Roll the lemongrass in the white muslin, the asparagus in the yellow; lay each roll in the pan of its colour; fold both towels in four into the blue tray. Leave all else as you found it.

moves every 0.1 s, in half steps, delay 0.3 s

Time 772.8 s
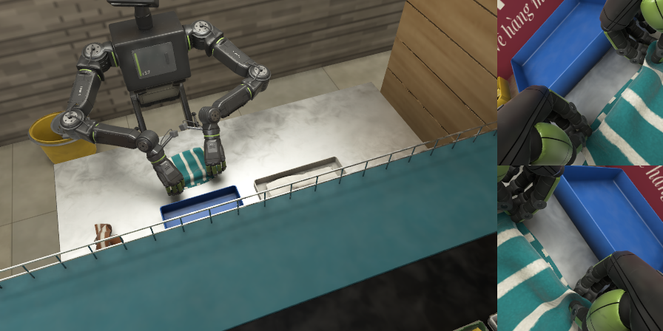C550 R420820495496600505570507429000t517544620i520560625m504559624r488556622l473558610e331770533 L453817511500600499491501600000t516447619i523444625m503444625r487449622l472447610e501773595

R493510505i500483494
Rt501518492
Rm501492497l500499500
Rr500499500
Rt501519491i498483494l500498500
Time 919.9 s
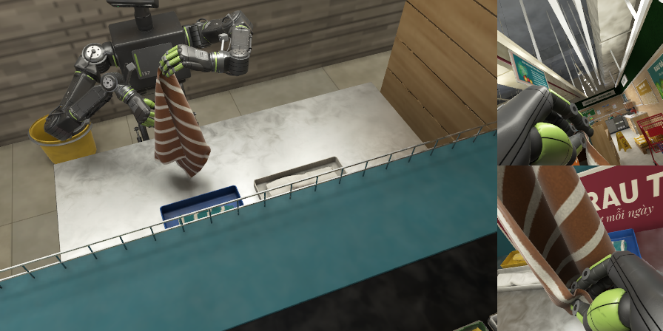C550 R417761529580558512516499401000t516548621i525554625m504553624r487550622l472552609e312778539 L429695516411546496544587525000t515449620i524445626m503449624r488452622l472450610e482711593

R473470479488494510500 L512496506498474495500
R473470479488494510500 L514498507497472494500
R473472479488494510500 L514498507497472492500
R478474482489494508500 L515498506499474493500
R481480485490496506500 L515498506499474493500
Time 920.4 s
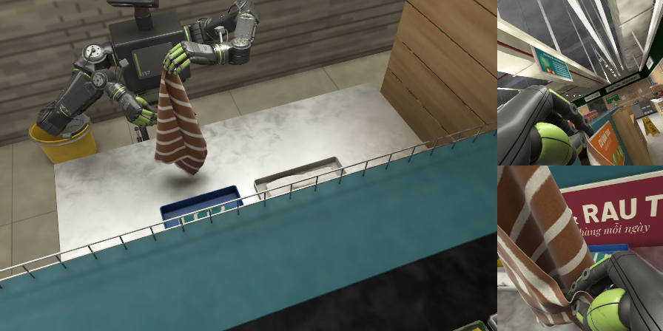C550 R409754523574566510522491403000t516548621i525554625m504553624r487550622l472552609e306771540 L432695516417550475541585533000t515449620i524445626m503449624r488452622l472450610e491705607

R484482487492496507500 L513498505498472495500
R488484489492496507500 L514500507498472495500
R489484490493496505500 L517500507499474493500
R489482490490498506500 L515502506501474494500
R490480488490498506500 L515504506501472494500
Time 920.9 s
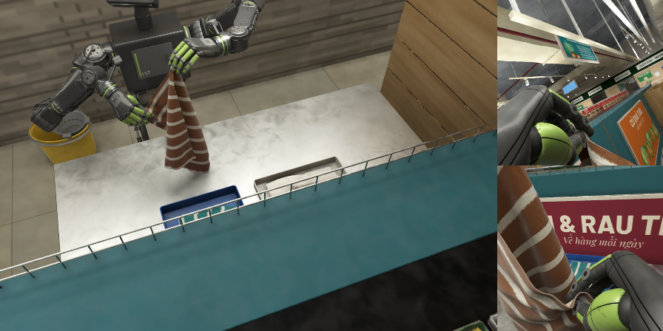C550 R405749519569572508527484405000t516548621i525554625m504553624r487550622l472552609e304767540 L436696516427553457536583542000t515449620i524445626m503450624r488452622l472450610e494702616

R492480489489496508500 L517504507501472494500
R493480487489496508500 L520506506502474492500
R494478486486496509500 L518508505502474492500
R491472482483496511500 L516508504501476494500
R491466479479494514500 L514506503500478496500
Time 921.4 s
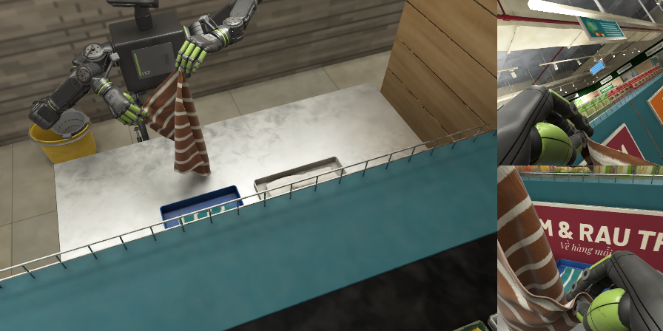C550 R402744515564577503531477408000t516548621i525554625m504553624r487550622l472552609e304763540 L442697516446558440529581552000t515449620i524444626m503450624r488452622l472450610e495697629

R491464477477494513500 L516506504502480496500
R491466477477496513500 L516508504503480495500
R492470480478498511500 L519510503503476495500
R495472484480498508500 L521512502501474494500
R498472483480498508500 L522516500501474494500
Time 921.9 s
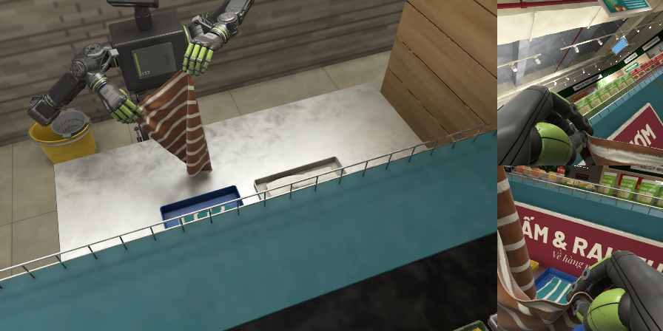C550 R399738509556583492538466414000t516548621i525554625m504553624r487550622l472552609e305758539 L447700516460561432522579557000t515449620i524444626m503450624r488452622l472450610e495696634

R501470480477498509500 L525520500504474493500
R504468479475498505500 L527524496505476496500e503502499
R507468481471500503500 L523524494502480496500e519516490
R511470479471502503500 L524526492502484496500e524522485
R511470479472502501500 L523524494502488496500e524524485
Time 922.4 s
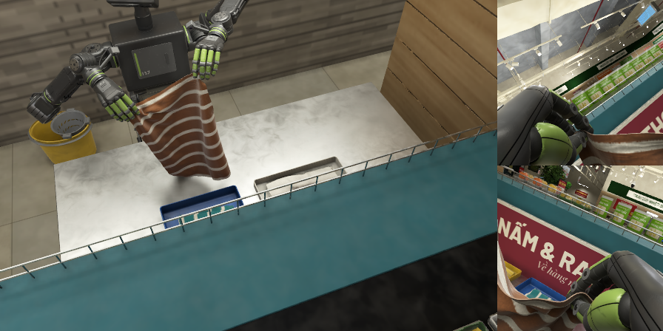C550 R398730502549584477544454423000t516548621i525554625m504553624r487550622l472552609e307754538 L454705515480564426512577563000t516448620i524444626m503450623r488452622l472450610e492693638

R511470479473502500500 L522524493504488497500e524528483
R510470480471502499500 L519522494501488498500e524528481
R509472482473502500500 L517522493501490498500e523528482
R508476484476502499500 L516518495501490498500e520526483
R507480486481502497500 L513516496501492498500e516522486
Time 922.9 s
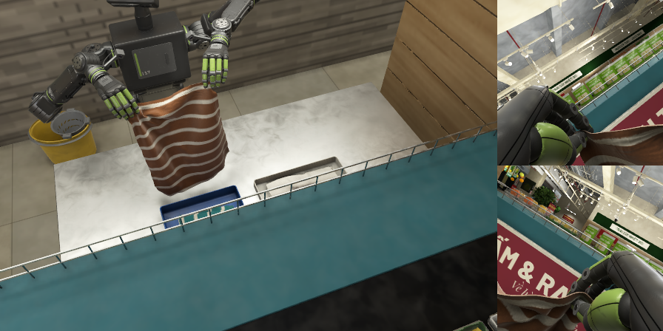C550 R401721494547575453543434438000t516548621i525554625m504553624r487550622l472552609e310752536 L461713513493566426504575566000t516448620i524444626m503450623r488452622l472450610e499700634

R506484489488502498500 L510510498501494498500e512516490
R502490496494502499500 L504506500e505508494
hold
hold
hold
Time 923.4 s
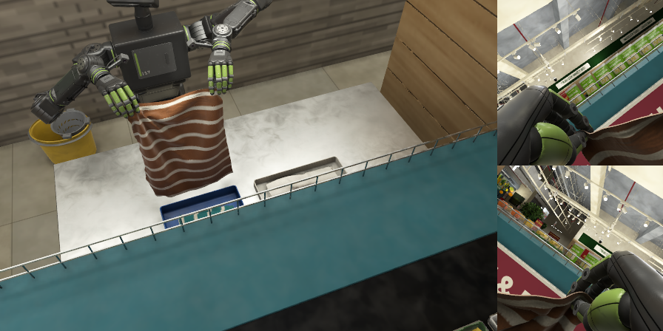C550 R403717490547567442542426448000t516548621i525554625m504553624r487550622l472552609e312752536 L465717511498567426501574567000t516448620i524444626m503450623r488452622l472450610e503705631

hold
hold
R499498502
hold
hold
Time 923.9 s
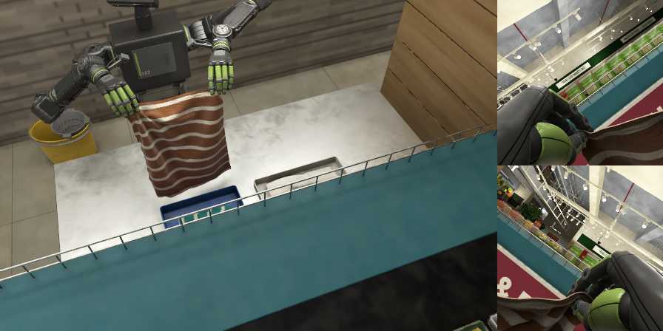C550 R403717490547567442542426448000t516548621i525554625m504553624r487550622l472552609e312752536 L465717511498567426501574567000t516448620i524444626m503450623r488452622l472450610e503705631

hold
hold
R497498501
hold
hold
